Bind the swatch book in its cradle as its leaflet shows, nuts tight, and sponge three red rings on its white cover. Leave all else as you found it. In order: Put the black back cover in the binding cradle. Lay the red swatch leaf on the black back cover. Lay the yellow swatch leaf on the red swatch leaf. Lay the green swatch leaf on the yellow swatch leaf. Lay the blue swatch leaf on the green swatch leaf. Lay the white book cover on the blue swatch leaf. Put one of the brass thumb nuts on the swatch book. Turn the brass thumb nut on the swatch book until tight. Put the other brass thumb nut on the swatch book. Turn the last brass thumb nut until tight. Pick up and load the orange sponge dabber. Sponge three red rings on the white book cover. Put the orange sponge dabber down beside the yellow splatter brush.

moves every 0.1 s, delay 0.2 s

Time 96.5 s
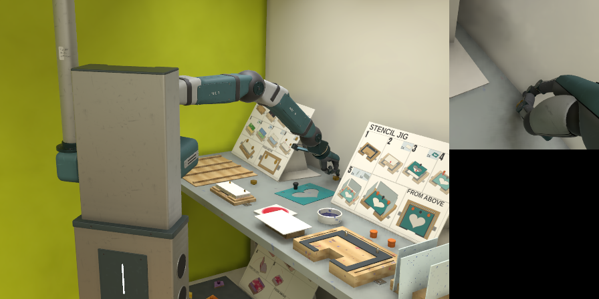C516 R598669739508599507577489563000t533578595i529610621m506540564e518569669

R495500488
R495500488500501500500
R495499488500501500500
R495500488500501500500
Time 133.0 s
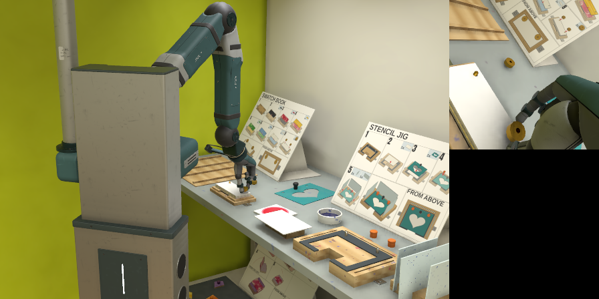C516 R518660696500600500565500576013t507527625i525566625m506545569e496519666

Rt503511499i497490498
Rt509512498i493488497
Rt511507500
Ri495491498
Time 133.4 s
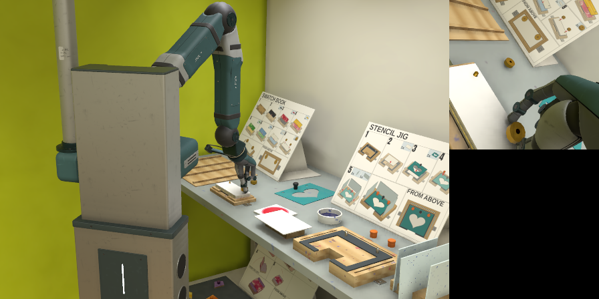C516 R518660696500600500565500576001t502536624i529558625m506545569e496519666

Rt510506499i494492497
Rt511507498
Rt512508497i494492496
Rt512509497i494491496
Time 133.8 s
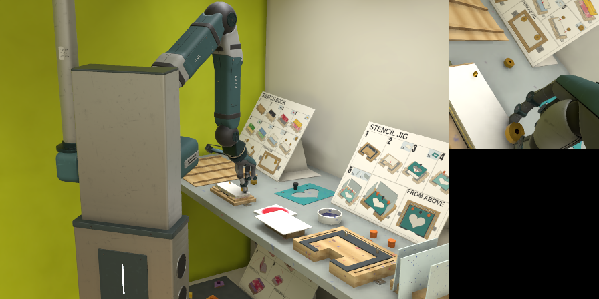C516 R518659697500600500565500576003t505534624i526560626m506545569e496519666

Rt512510497i494491496
Rt512511497i495490496
hold
Rt505500500i497501500
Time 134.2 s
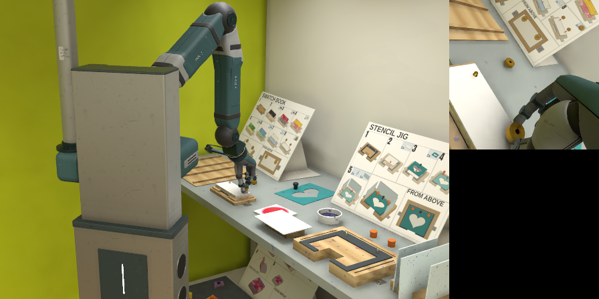C516 R518660696500600500565500576008t512530625i518562625m506545569e496519666

Rt503497499i498503500
Rt502496499i498505500
Rt499497499i502503499
Rt492500500i508501500
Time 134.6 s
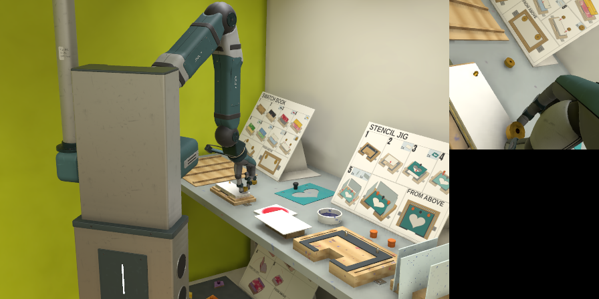C516 R518660696500600500565500576013t516527624i515565625m506545569e496519666

Rt486504500i513497500
Rt485507500i514493500
Rt491508500i508492500
Rt500510500i500491499
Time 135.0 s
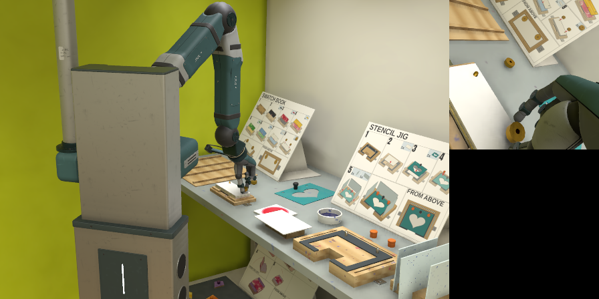C516 R518660696500600500565500576011t504529624i528564625m506545569e496519666

Rt507512499i494489497
Rt510512499i493488497
Rt510506499i495492497
Ri495492497
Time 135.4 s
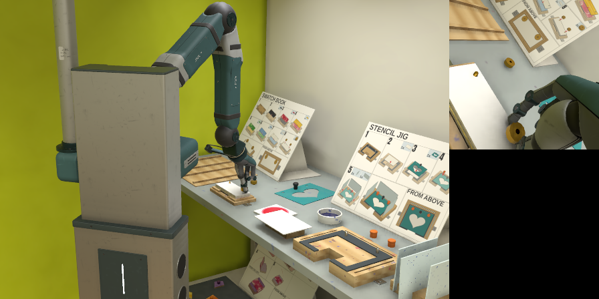C516 R518660696500600500565500576000t502536624i528557625m506545569e496519666

Rt511506498i495493496
Rt511507498i494492497
Rt512508497i494492496
Rt512509497i493491496
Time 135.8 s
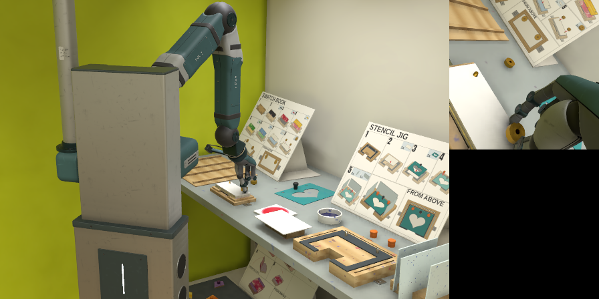C516 R518660696500600500565500576004t505533624i525559625m506545569e496519666

Rt512510496i494491496
R500500500
Rt509513496
Rt504499500i498503500
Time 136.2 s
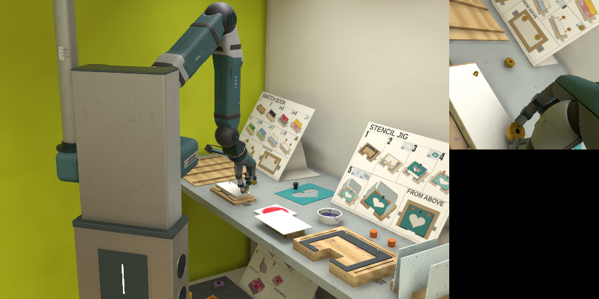C516 R518660696500600500565500576009t513529624i517562625m506545569e496519666

Rt503496500i499505500
Rt500496500
Rt494498500i505503500
Rt487502500i511499500
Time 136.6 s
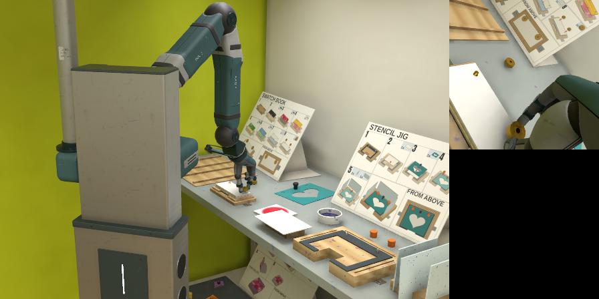C516 R518660697500600500565500576014t517526624i515566625m506545569e496519666

Rt485506500i515494500
Rt489508500i511492500
Rt497509499i503491499
Rt505511499i496489498
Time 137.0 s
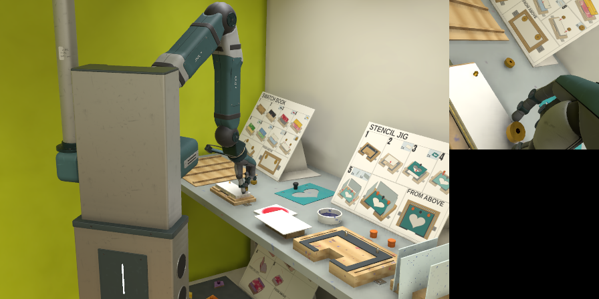C516 R518660697500600500565500576008t501530624i530562625m506545569e496519666

Rt509512499i493488497
Rt510507500i494492498
Ri495492497
Rt510506499i495492497
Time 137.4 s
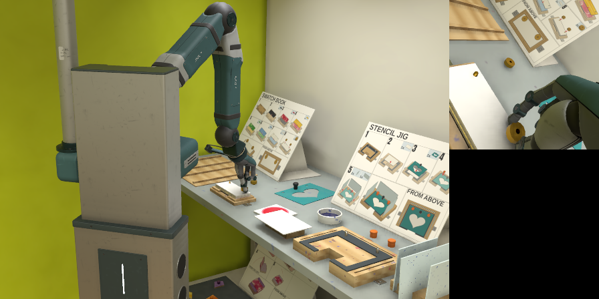C516 R518660697500600500565500576001t503535624i528558625m506545569e496519666

Rt511507498i495492496
Rt512508497i494492496
Rt512509497i493492496
Rt512510496i494491496
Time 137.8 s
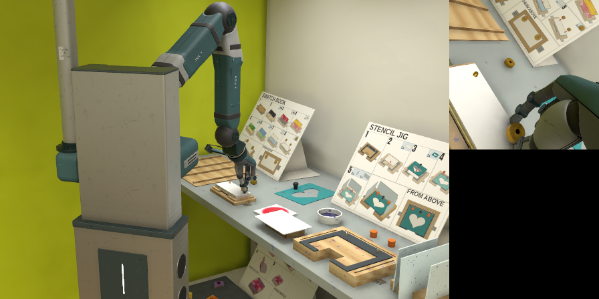C516 R518660697500600500565500576005t506532625i525560625m506545569e496519666

Rt511511496i495490496
hold
Rt505500500i497501500
Rt503497500i498504500
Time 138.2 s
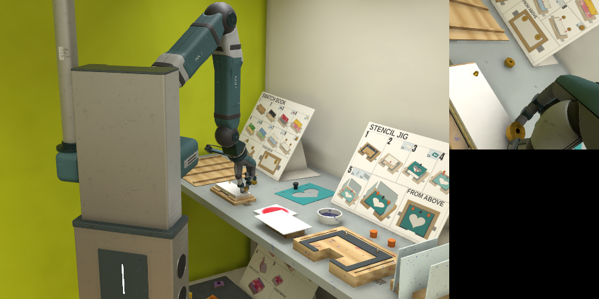C516 R518660696500600500565500576009t513529624i516562625m506545569e496519666

Rt503496500i499505500
R500500500t498498500i503503500
Rt490501500i509500500
Rt485505500i514496500
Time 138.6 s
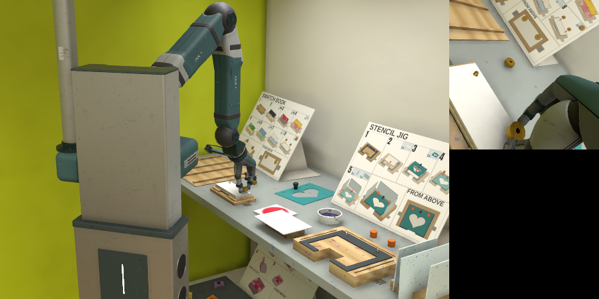C516 R518660696500600500565500576015t516526624i516567625m506545569e496519666

Rt486508500i514493500
Rt493509499i507492499
Rt502510499i499490498
Rt508512499i493488497
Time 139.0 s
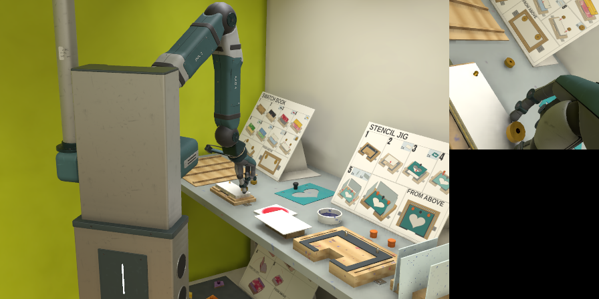C516 R518660696500600500565500576006t500532625i531561625m506545569e496519666

Rt511507500
hold
Rt511506499i495492497
Rt511507498i494492496
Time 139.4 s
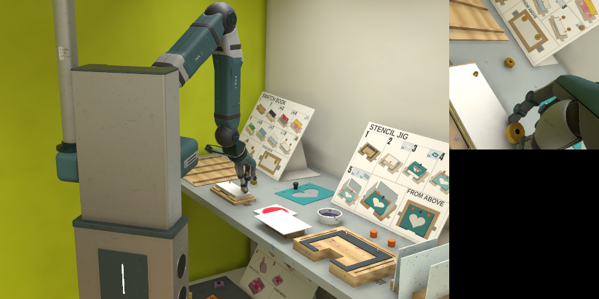C516 R518660696500600500565500576001t503535625i528558625m506545569e496519666

Rt511507497i493492496
Rt512508497i493492496
Rt512509497i494491496
Rt512511497i495490497
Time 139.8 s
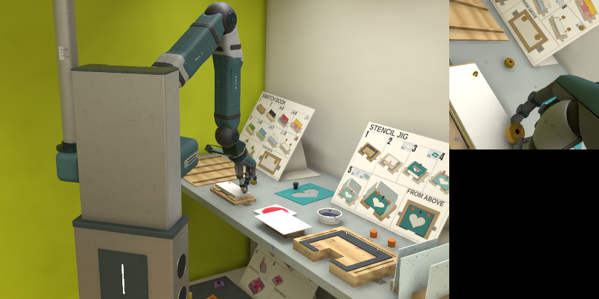C516 R518660697500600500565500576006t507532624i522561625m506545569e496519666

Rt511512497
Rt506500500i497501500
Rt505497500i499503500
Rt504495500i499505500
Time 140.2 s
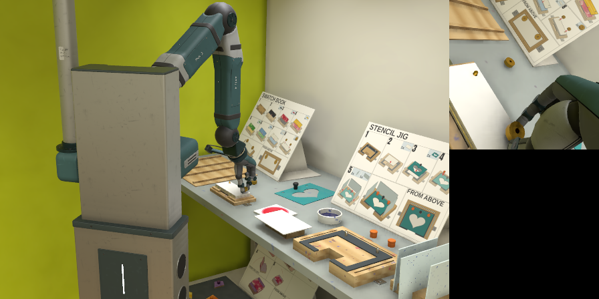C516 R518660696500600500565500576009t513530625i516563626m506545569e496519666

Rt501497500i501504500
Rt494499500i507501500
Rt487503500i513497500
Rt484507499i514493499
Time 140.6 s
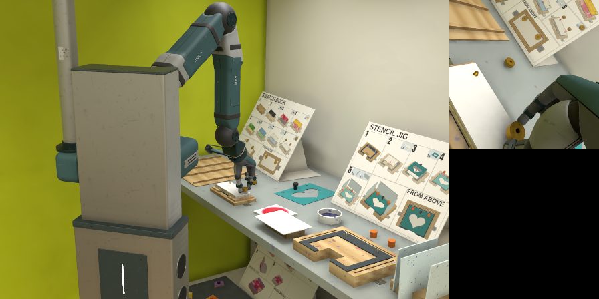C516 R518660696500600500565500576015t515525625i517567626m506545569e496519666

Rt489509499i509492499
Rt498510500i501491499
Rt507511499i496489498
Rt510512499i493488497
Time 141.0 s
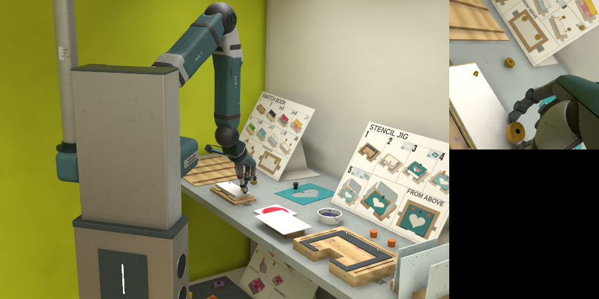C516 R518660696500600500565500576003t500534624i530559625m506545569e496519666

Rt510507499i494491497
Rt510506499i494492497
Rt511506499
Rt511507498i494492496
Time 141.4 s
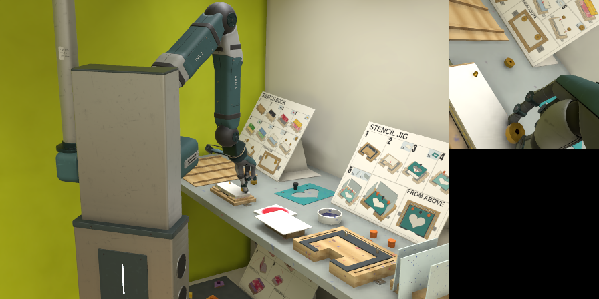C516 R518660697500600500565500576001t503535624i527558626m506545569e496519666

Rt512508498i494492496
Rt512509497i493491496
Rt512510496i494490496
Rt511511496
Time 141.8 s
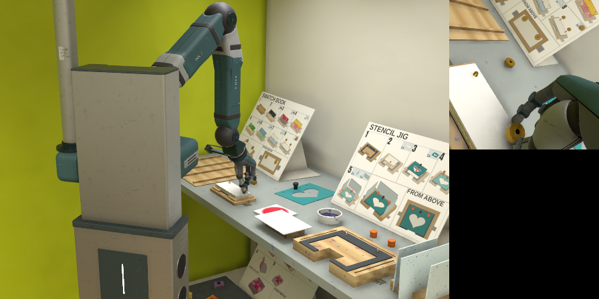C516 R518660696500600500565500576007t508531625i521562625m506545569e496519666

hold
Rt504499500i498502500
Rt503496500i499505500
Rt501496500i499505500
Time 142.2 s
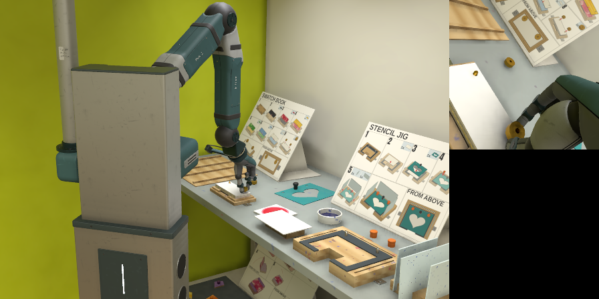C516 R518660696500600500565500576009t515529624i516563625m506545569e496519666

Rt496498500i504503500
Rt488501500i510499500
Rt485506500i515495500
Rt487508500i513493500
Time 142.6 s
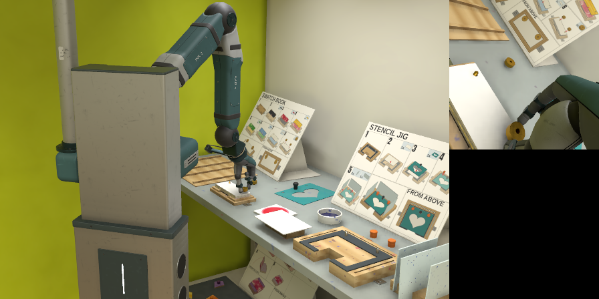C516 R518660696500600500565500576015t512526625i519567625m506545569e496519666

Rt495509499i505492499
Rt504511499i497490498
Rt509512499i493488497
Rt510507500
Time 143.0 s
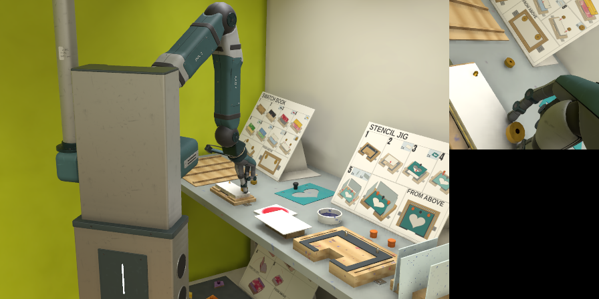C516 R518660696500600500565500576001t501535624i530558625m506545569e496519666

Rt510506499i495492497
Ri494492497
Rt511506498
Rt511507497i493492496
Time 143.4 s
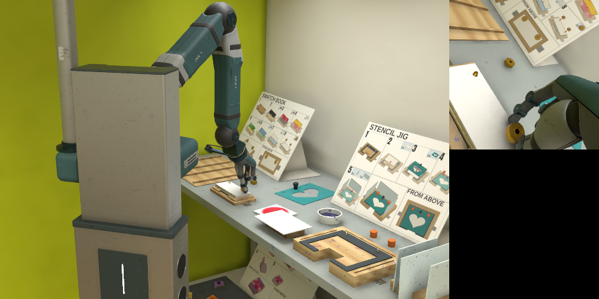C516 R518660696500600500565500576002t504535625i527558625m506545569e496519666

Rt512509497i494492496
Rt512510497i494491496
Rt511511496i495490496
Rt510512496
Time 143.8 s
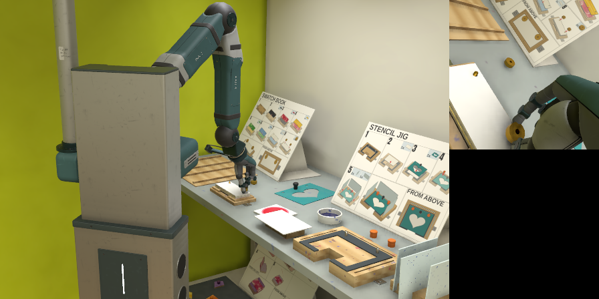C516 R518660696500600500565500576008t510530625i520561625m506545569e496519666

Rt505500499i497501500
Rt503498500i499504500
Rt502497500i499505500
Rt498498500i502504500
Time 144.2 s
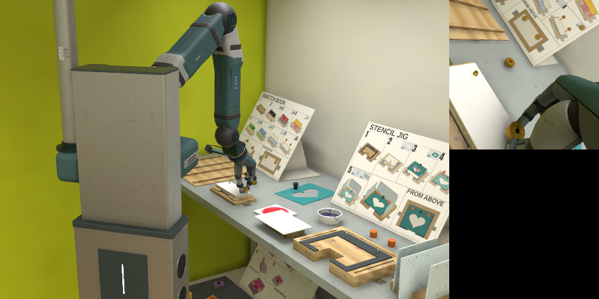C516 R518660696500600500565500576012t515527624i515564625m506545569e496519666

Rt492500500i508501500
Rt486504500i513497500
Rt485507500i514493500
Rt491508500i508492500
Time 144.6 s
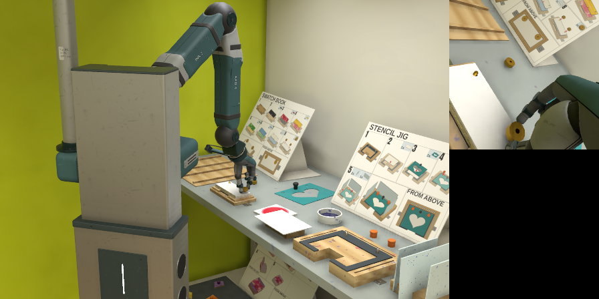C516 R518660696500600500565500576014t509527625i523566625m506545569e496519666

Rt500510499i500491499
Rt508512498i494489497
Rt510512498i493488496
Rt510506499i495492497
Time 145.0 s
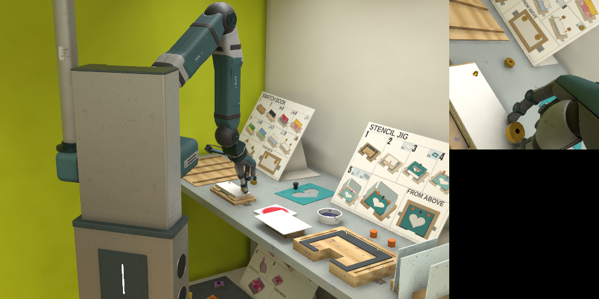C516 R518660696500600500565500576001t502536624i529558625m506545569e496519666

R500500500t510506499i495492497
Rt511506499i495492497
Rt512507498i494492496
Rt512508497i494492496
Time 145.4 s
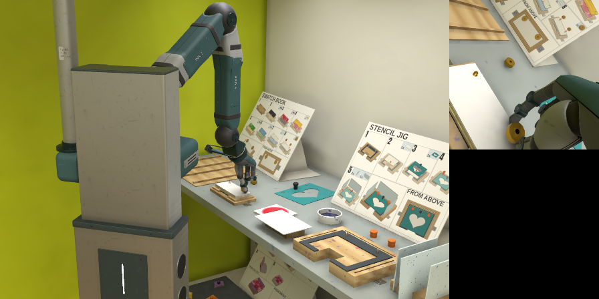C516 R518660697500600500565500576003t504534624i526559625m506545569e496519666

Rt513509497i494491496
Rt512510497i495491497
Rt511512497i496490497
hold
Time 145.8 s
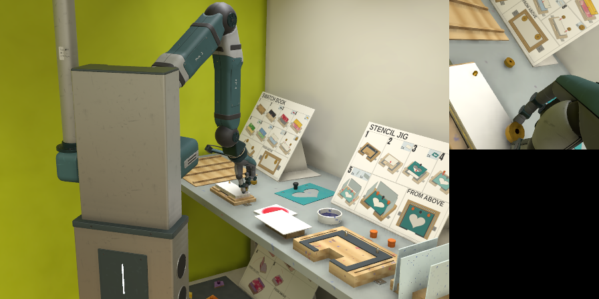C516 R518660696500600500565500576008t510530624i519561625m506545569e496519666

Rt505498500i498502500
Rt504495500i499505500
Rt502496500i501505500
Rt495498500i505503500
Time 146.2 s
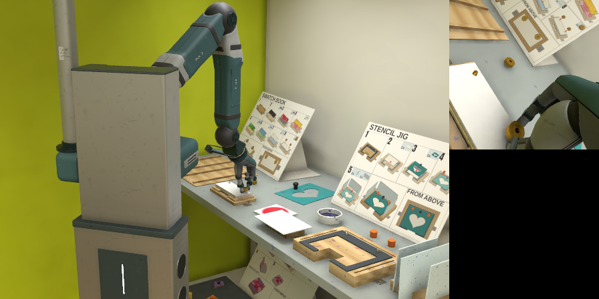C516 R518660696500600500565500576012t515528625i515564625m506545569e496519666

Rt488502500i512498500
Rt484506500i514494500
Rt489508499i511492499
Rt497509499i503492499
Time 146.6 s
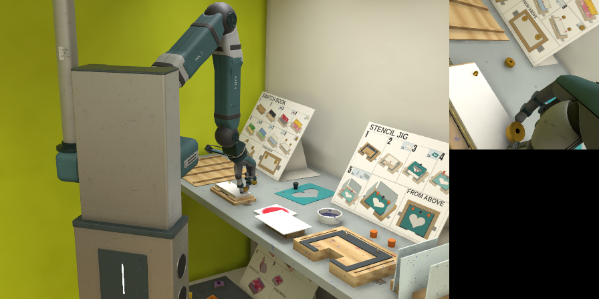C516 R518660696500600500565500576012t505527625i526565626m506545569e496519666

Rt505511499i496490498
Rt509512499i493488497
Rt510507500i494491498
Rt510506499
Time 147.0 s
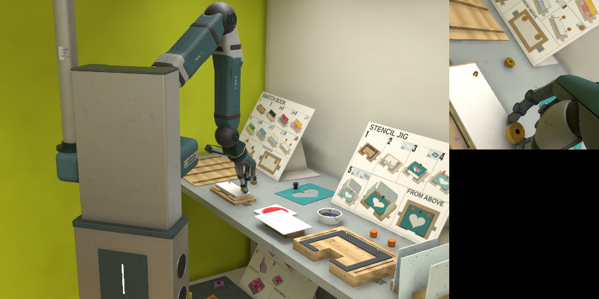C516 R518660697500600500565500576001t502536624i529558625m506545569e496519666

Rt511506499i495492497
Rt511507498i494492496
Rt512508498i494492496
Rt512509497i494491496
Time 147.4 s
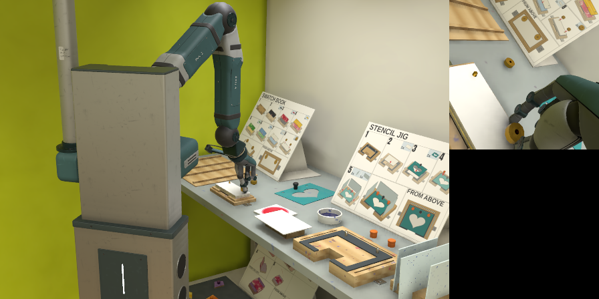C516 R518660697500600500565500576003t505533624i526560626m506545569e496519666

Rt512510497i494490496
Rt511511496i495489496
Rt510512496i497489496
Rt505500500i498501500
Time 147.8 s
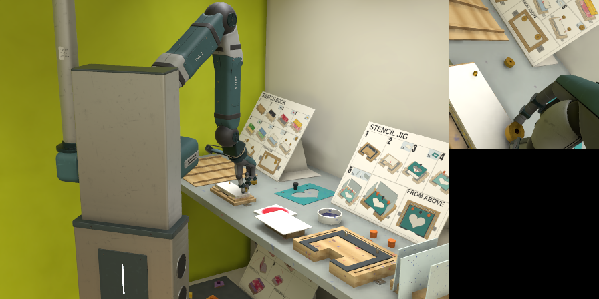C516 R518660696500600500565500576009t512530625i517562625m506545569e496519666

Rt503497500i499504500
Rt501496500i499505500
Rt497497499i503503499
Rt490500500i509500500
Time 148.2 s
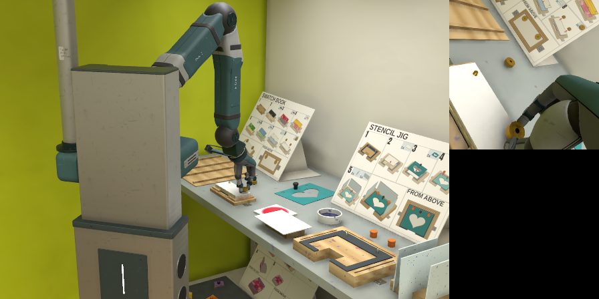C516 R518660696500600500565500576013t517527625i515566625m506545569e496519666

Rt485505500i514496500
Rt486508500i514493500
Rt493509499i507492499
Rt502510499i499490498
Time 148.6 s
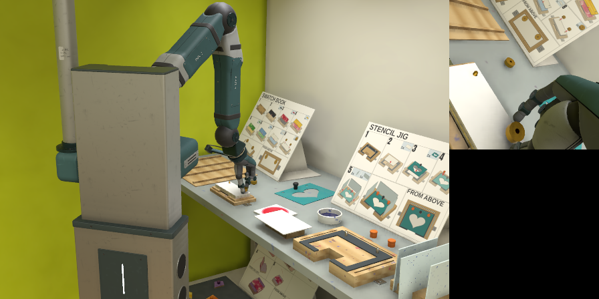C516 R518660696500600500565500576010t503529625i529564625m506545569e496519666

Rt508512499i493488497
Rt511507500
hold
Rt510506499i495493497
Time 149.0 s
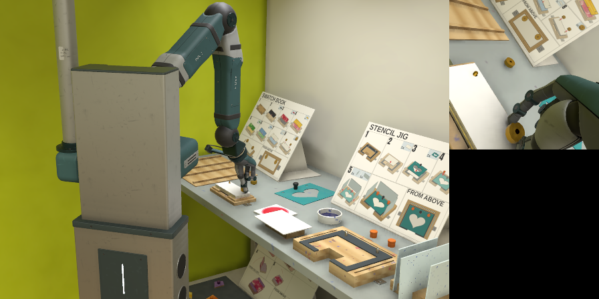C516 R518660697500600500565500576000t503536624i528557625m506545569e496519666

R500501500t510507498i494493497
Rt511507497i493493496
Rt512508497i494492496
Rt512509497i494491497
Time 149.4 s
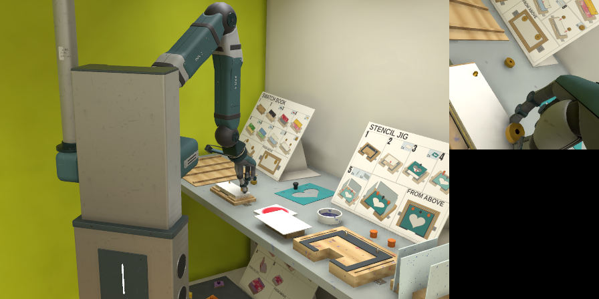C516 R518660697500600500565500576004t506533624i524560625m506545569e496519666

Rt511511497i495490497
Rt510512497
Rt506501500i497501500
Rt504498499i498503500
